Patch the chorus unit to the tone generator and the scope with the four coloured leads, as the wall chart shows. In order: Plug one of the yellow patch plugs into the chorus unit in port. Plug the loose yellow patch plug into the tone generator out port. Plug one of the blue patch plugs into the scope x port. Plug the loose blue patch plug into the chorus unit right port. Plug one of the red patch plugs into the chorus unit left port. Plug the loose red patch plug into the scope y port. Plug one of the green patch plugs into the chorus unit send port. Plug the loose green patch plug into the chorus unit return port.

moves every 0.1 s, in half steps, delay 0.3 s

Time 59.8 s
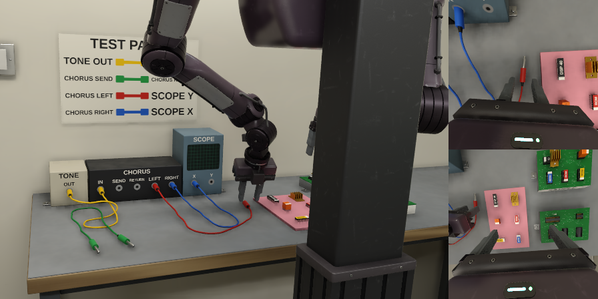C512 R578568572491597523593500537110e597523471 L524606572491593536597500523036e473502511

hold
hold
L499498498
hold
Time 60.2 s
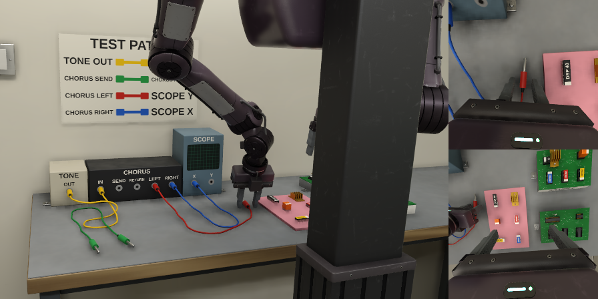C512 R579568572491597523593500537110e597522471 L524609574491593536597500523036e475503511

L499498498500500500465
hold
hold
hold
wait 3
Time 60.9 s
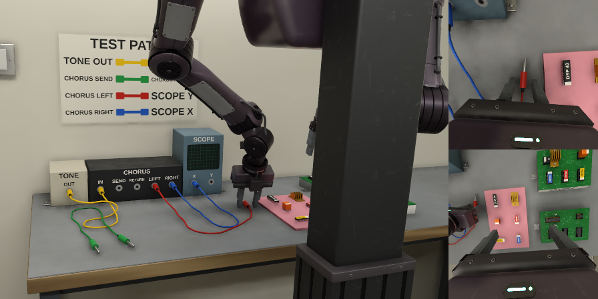C512 R578568572491597523593500537110e597523471 L523609574491593536597500523023e475503511

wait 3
L499472498e488488506
L497442499e471478509
L481418503500494500500e457474504
L462414509500488500500e453476500
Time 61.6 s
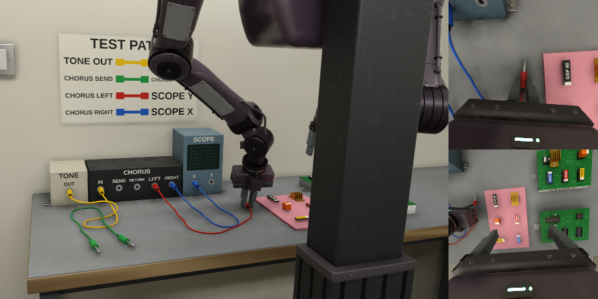C512 R578568572491597523593500537110e597523471 L523609574491593536597500523012e475503511

L432440524501486502500e455478496
L410482536501484502500e464482496
L421522539502486499500
L449544536502490499500
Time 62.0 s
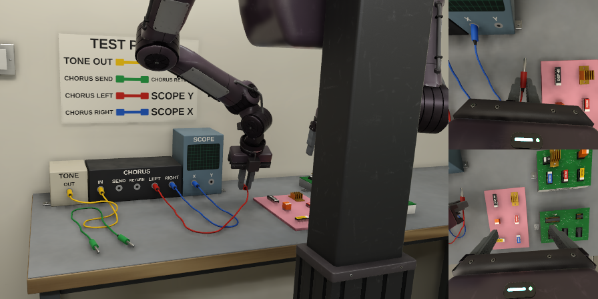C512 R579568572491597523593500537110e597522471 L520593575490593536596500527012e466497511

L476540524
L492524511
L499512503
L500506500500500500500
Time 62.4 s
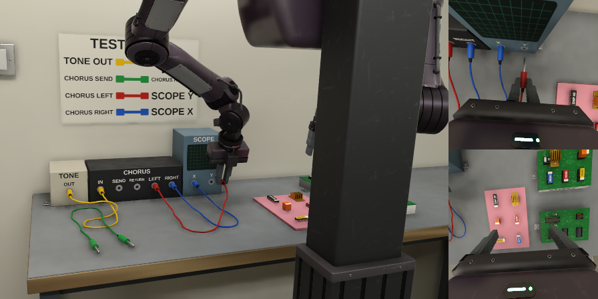C512 R578568572491597523593500537110e597523471 L504596583486593535593500536012e463496511

hold
hold
hold
L497500506
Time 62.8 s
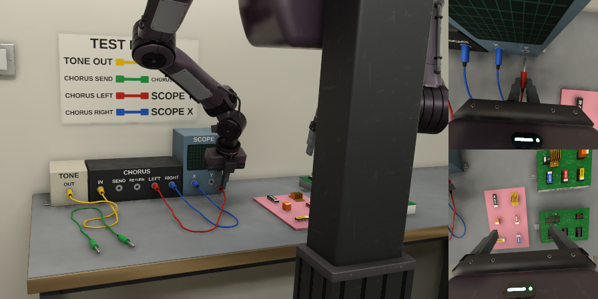C512 R579568572491597523593500537110e597523471 L503600585486592535593500536012e466497511

L492500515499500498500
L491498518
L493498517
L493498517
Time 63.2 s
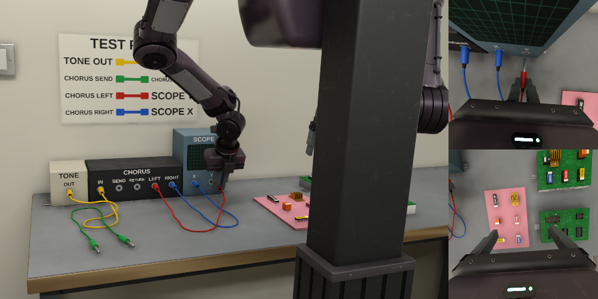C512 R578568572491597523593500537110e597523471 L502601586486593535593500537012e466497512

L490498519
L491498518
L491498521
L489496526
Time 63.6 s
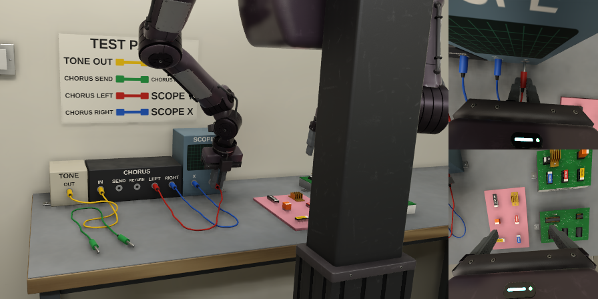C512 R578568572491597523593500537110e597523471 L500601591487593535593499536012e469497513

L488496529
L486498530
L485498532
L484498531
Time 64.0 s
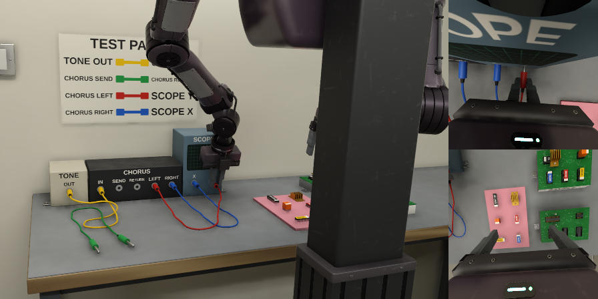C512 R579567572491597523593500537110e597523471 L500601593488594533593500536012e472497515

L487498527
hold
hold
hold
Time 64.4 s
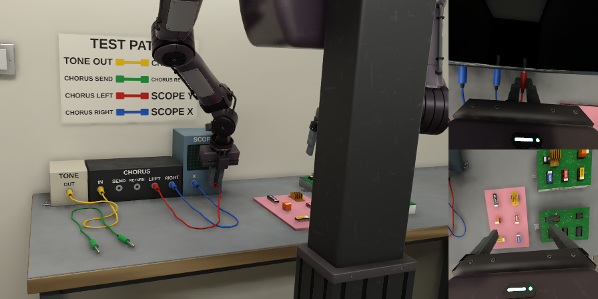C512 R579567572491597523593500537110e597523472 L499601595488594532593500536013e475496516

L496498509e496494502
L497498499e487496500
L499498498e487500498
Le496504497
